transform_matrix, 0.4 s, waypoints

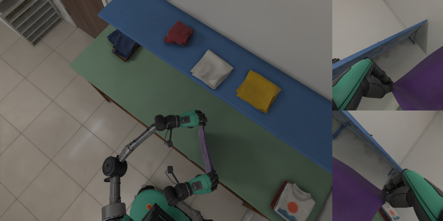R 532 32 291, 60 -39 -69, 57 -39 72, 0, tips 16 42 125, 22 54 126, 5 47 126, -12 47 122, -28 48 110. L 703 198 288, 50 -52 -69, -48 50 -72, 0, tips 12 -39 125, 20 -47 124, 4 -49 126, -13 -47 121, -28 -49 109. Base. Camera 437 227 1219, 21 17 -96, 60 -80 0
right matrix: 0.552 0.575 0.604 0.532 0.834 -0.386 -0.395 0.032 0.006 0.722 -0.692 0.291; gripper: 0.000; thumb: 0.016 0.042 0.125; index: 0.022 0.054 0.126; middle: 0.005 0.047 0.126; ring: -0.012 0.047 0.122; little: -0.028 0.048 0.110
left matrix: -0.726 -0.477 0.495 0.703 -0.688 0.505 -0.522 0.198 -0.001 -0.720 -0.694 0.288; gripper: 0.000; thumb: 0.012 -0.039 0.125; index: 0.020 -0.047 0.124; middle: 0.004 -0.049 0.126; ring: -0.013 -0.047 0.121; little: -0.028 -0.049 0.109
base: 0.000 0.000 0.000

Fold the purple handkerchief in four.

right matrix: 0.556 0.574 0.601 0.530 0.831 -0.390 -0.396 0.042 0.007 0.720 -0.694 0.291; thumb: 0.017 0.056 0.120; index: 0.021 0.042 0.122; middle: 0.005 0.043 0.124; ring: -0.012 0.048 0.122
left matrix: -0.744 -0.466 0.479 0.704 -0.668 0.521 -0.531 0.207 -0.002 -0.715 -0.699 0.287; thumb: 0.017 -0.056 0.119; index: 0.020 -0.040 0.121; middle: 0.005 -0.043 0.123; little: -0.028 -0.050 0.109
base: -0.001 0.000 0.000
